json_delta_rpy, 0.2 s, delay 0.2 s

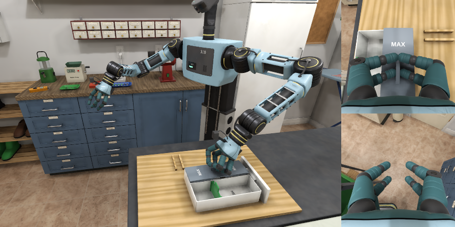R 641 -243 143, 64 -1 -77, -1 -100 0, 30, tips 19 -23 131, 19 23 131, -19 24 131, -19 -23 131. L 484 419 78, 58 -25 -77, -48 -88 -7, 0, tips 19 7 108, 19 -7 108, -19 -10 109, -19 10 109. Base. Camera 938 747 571, -57 -69 -45, -77 64 0

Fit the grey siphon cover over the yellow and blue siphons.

{"left": {"position": {"x": 0.1, "y": 0.2, "z": -0.7}, "rotation": {"roll": -0.3, "pitch": 0.3, "yaw": 0.0}}}
